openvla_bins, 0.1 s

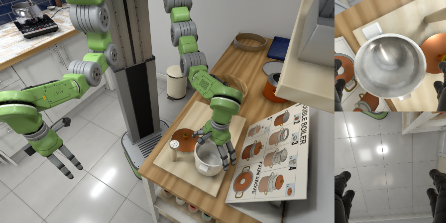R -360 164 631, 2 69 72, 83 40 -40, 126, tips 18 -74 147, 18 74 147, -18 74 147, -18 -74 147. L 172 143 709, 2 69 73, -57 -59 57, 126, tips 18 85 140, 18 -85 140, -18 -85 140, -18 85 140. Base. Camera 1614, -2 -69 -72

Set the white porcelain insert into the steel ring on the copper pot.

128 128 128 128 128 128 255 128 128 128 128 128 128 128 128 128 128 128 128 128 132 132 128 128 128 255 128 128 128 128 128 128 128 128 128 128 128 128 128 128 128
